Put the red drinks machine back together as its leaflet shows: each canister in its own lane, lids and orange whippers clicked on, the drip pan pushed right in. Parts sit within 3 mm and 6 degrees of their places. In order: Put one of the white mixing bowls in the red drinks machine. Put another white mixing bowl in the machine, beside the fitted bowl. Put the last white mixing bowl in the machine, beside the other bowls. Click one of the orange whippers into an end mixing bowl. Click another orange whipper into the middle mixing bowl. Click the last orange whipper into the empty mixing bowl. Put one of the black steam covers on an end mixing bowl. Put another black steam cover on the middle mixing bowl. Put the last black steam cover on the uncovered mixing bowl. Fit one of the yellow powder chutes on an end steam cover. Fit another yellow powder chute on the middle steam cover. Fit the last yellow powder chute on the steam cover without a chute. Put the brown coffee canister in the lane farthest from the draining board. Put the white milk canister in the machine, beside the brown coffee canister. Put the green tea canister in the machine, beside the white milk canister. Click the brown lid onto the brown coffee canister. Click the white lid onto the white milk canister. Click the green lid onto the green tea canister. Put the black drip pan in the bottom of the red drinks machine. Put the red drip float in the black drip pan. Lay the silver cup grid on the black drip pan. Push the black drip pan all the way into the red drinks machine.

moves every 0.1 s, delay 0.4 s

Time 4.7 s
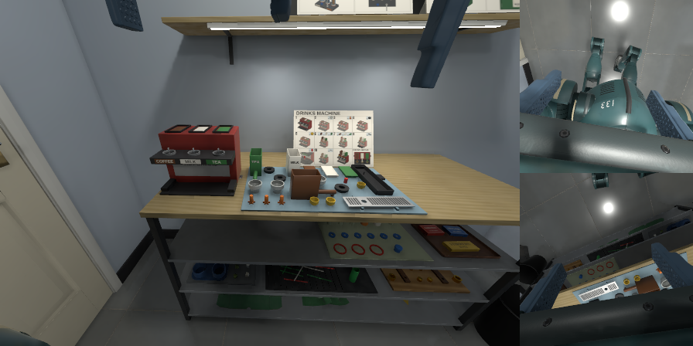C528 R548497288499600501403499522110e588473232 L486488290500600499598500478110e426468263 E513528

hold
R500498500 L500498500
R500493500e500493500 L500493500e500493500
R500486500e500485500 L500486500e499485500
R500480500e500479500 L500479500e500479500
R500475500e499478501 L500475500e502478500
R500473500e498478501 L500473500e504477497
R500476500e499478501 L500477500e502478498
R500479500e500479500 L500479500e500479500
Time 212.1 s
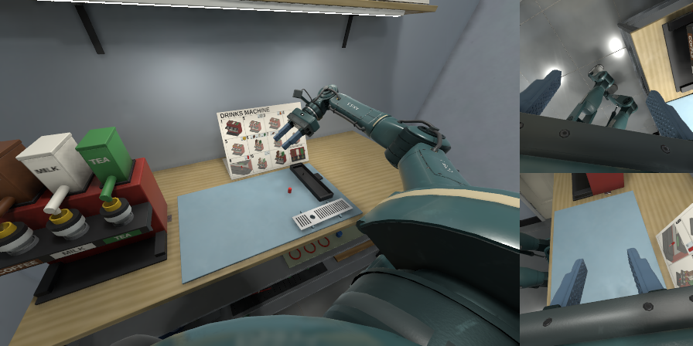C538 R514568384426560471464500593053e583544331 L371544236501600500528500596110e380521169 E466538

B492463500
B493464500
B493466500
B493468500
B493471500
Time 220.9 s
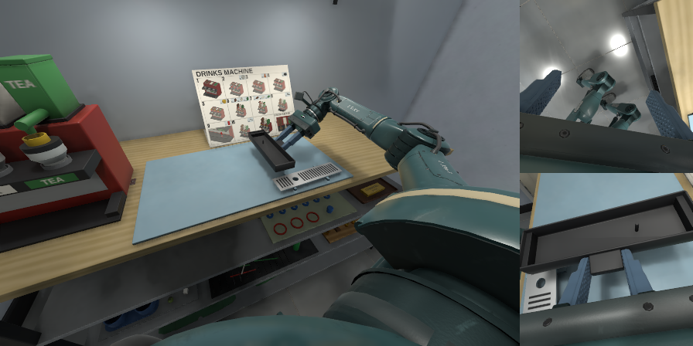C538 R515570384425559471463500593039e579545329 L371545236501600500528500596110e376521167 E466538

B495541500
B495541500
B495541500
B495540500
B495539500
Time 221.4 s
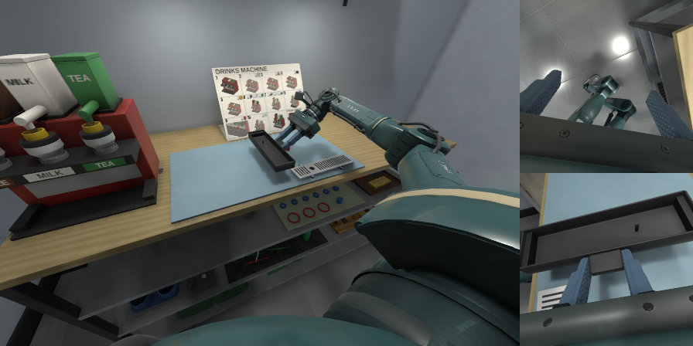C538 R515570384425559471463500593039e579545329 L371545236501600500528500596110e376521167 E466538

B495539500
B495538500
B495537500
B496535500
B496534500
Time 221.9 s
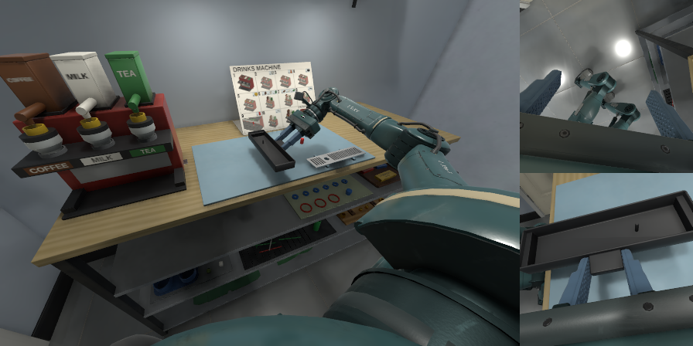C538 R515570384425559471463500593039e579545329 L371545236501600500528500596110e376521167 E466538

B496532500
B496531500
B496529500
B497526500
B497524500
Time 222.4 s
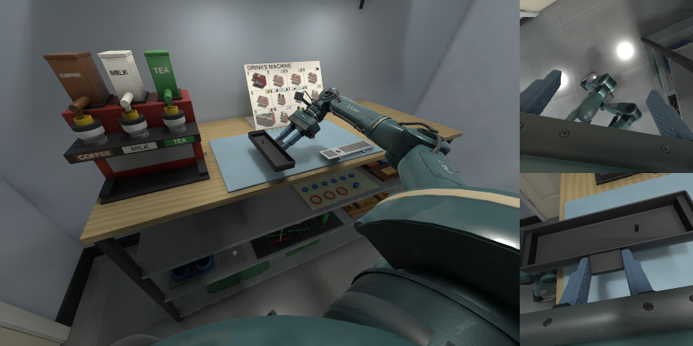C538 R515570384425559471463500593039e580545329 L371545236501600500528500596110e376522167 E466538

B497522500
B498520500
B498517500
B498514500
B498511500
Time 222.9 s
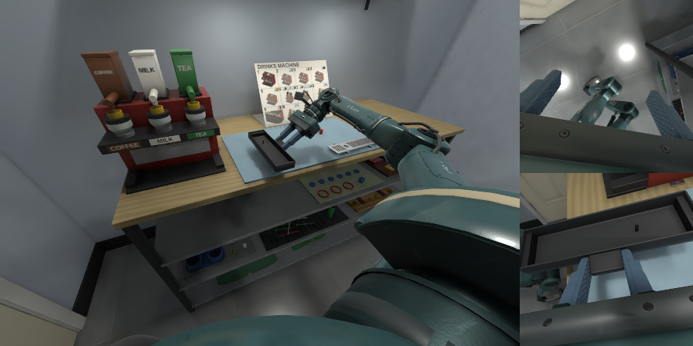C538 R515570384425559471463500593039e580545329 L371545236501600500528500596110e377522168 E466538

B499509500
B500506500
hold
hold
hold
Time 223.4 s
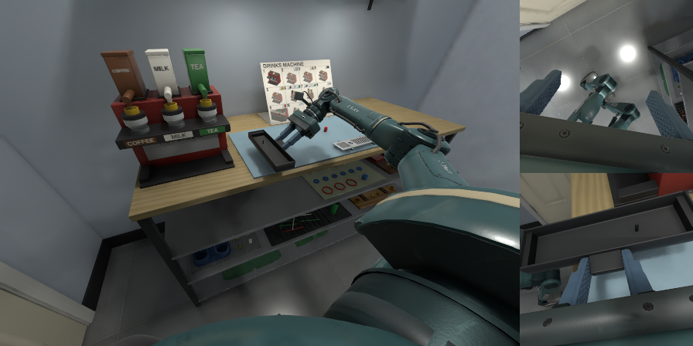C538 R515570384425559471463500593039e581545330 L371545236501600500528500596110e377522168 E466538

R487501493500508500500
R474501485500516500500
R469501480500520500500
R469501480500520500500
R470502481499520501500
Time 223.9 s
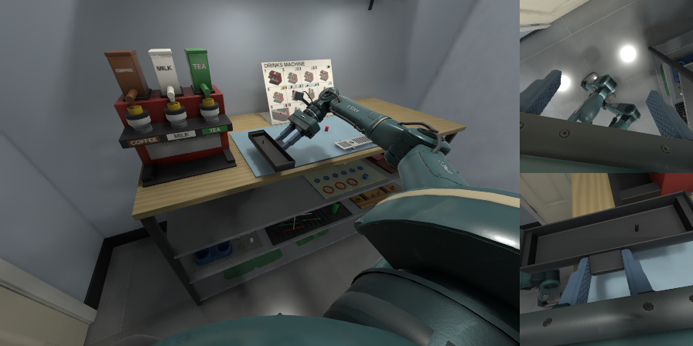C538 R514570384425559471464500593039e583545329 L371545236501600500528500596110e378522168 E466538

R470502481499520501500
R471502481500520500500
R470501481500520500500
R470500480500520501500
R471501480499520501500
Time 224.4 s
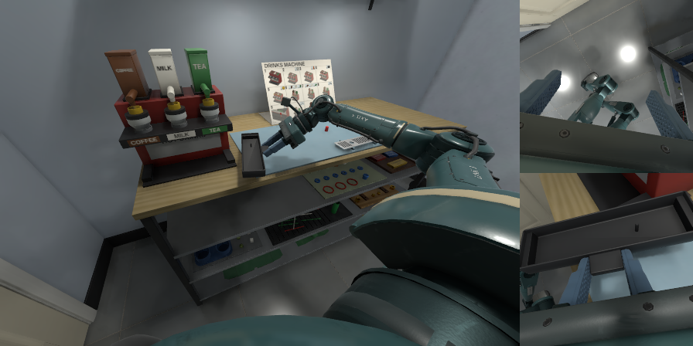C538 R498571375420560499499501600039e595543320 L371545236501600500528500596110e378521169 E466538

R471500480499520500500
R471500481500519500500
R472501482500520501500
R472501482500520501500e466511522
R472500482500521501500
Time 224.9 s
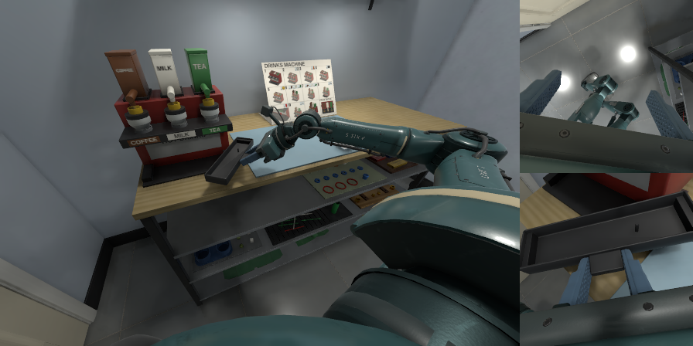C538 R483572364425560528535501594039e593543322 L371545236501600500528500596110e378521169 E466538

R472499482500520501500
R472500481500520501500
R473501481500520500500
R474501480500520500500
R474503479500520500500e432500507
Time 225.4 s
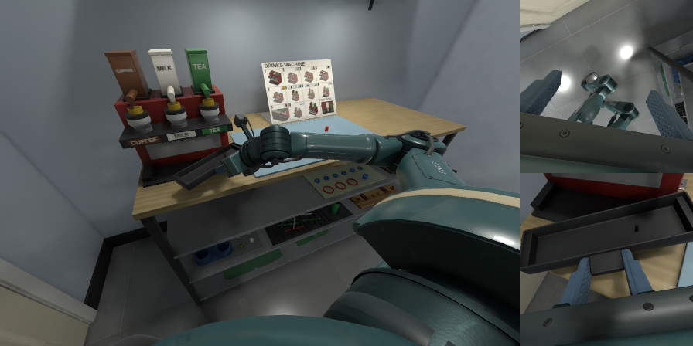C538 R468573354439560552566502575039e572550334 L371545236501600500528500596110e378522169 E466538

R477508481500517500500e441490503
R482512485500514500500e453489499
R490510492500508500500e473493498
hold
hold
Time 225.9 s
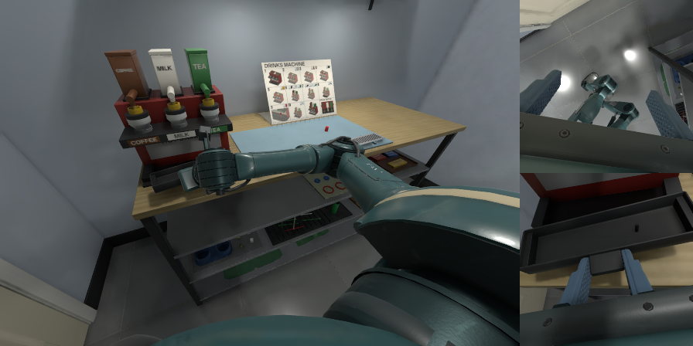C538 R453574344462560570589502546039e538553339 L371545236501600500528500596110e378522168 E466538

hold
R500502504501501500500
R500503508501502499500e500495501
R500504510501502499500e499491501
R501503510501502499500e501489502
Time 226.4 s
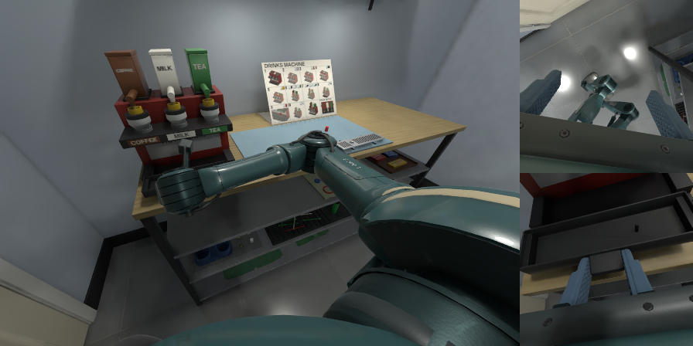C538 R450577341469561573593502537039e531551339 L371545236501600500528500596110e378522169 E466538

R501504509501502499500e502492502
R500503509e501493501
R498502508501501500500e500493501
R497501508e500493501
R497501508e501495501
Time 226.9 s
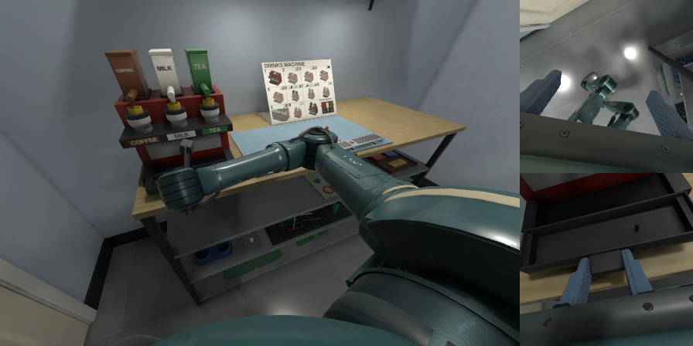C538 R450579345472560575594500534039e531547339 L371545236501600500528500596110e378521169 E466538

R497501507
R496500503
R495500500
R496501501500498500500
R498501505500497500500
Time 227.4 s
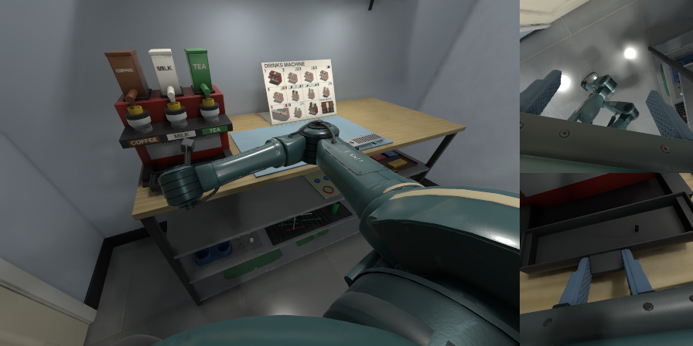C538 R449580349473560576594500533039e531544340 L371545236501600500528500596110e378521169 E466538

R500501507500497500500
R500500507500497500500
hold
hold
hold
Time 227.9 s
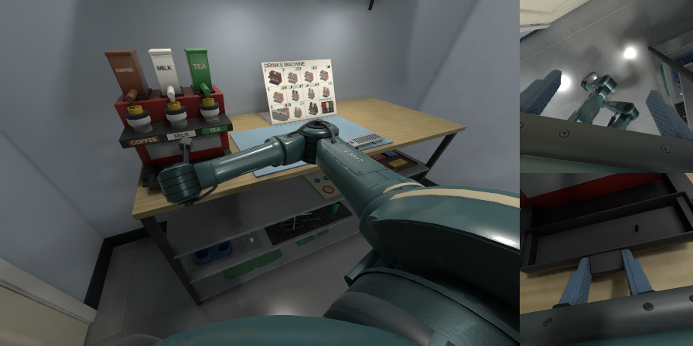C538 R447581351471560575593500536039e532544340 L371544236501600500528500596110e378521169 E466538

R498500505
R497500511
R496500514
R495500514
R494500515
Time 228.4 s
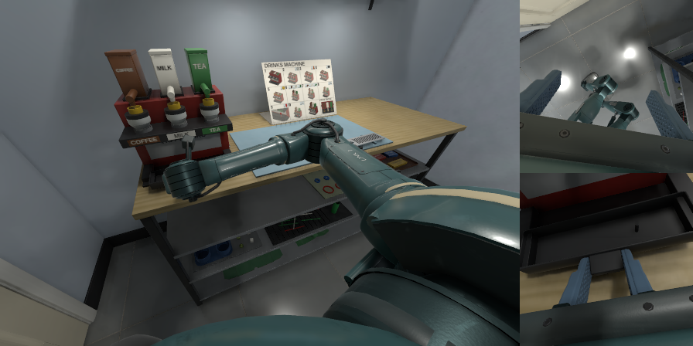C538 R447581353470560574593500538039e533544340 L371544236501600500528500596110e378521169 E466538

R494500515
R494500514
R494500514
R495501513
R496501512
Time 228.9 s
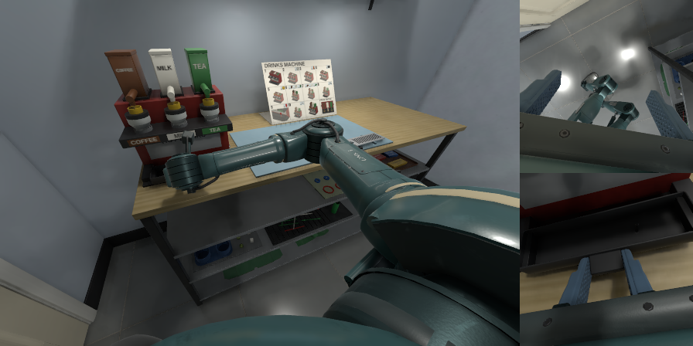C538 R444581360470560574593500538039e533544340 L371544236501600500528500596110e378521169 E466538

R496501511
R497501509
R498501505
hold
hold
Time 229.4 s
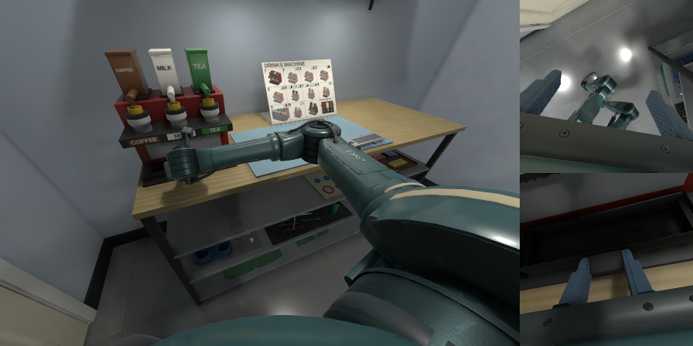C538 R441581367470560574593500538039e532545340 L371544236501600500528500596110e378521169 E466538

R500500502
R501500501500500500511
hold
R500500500
hold
R500499498
R502498494
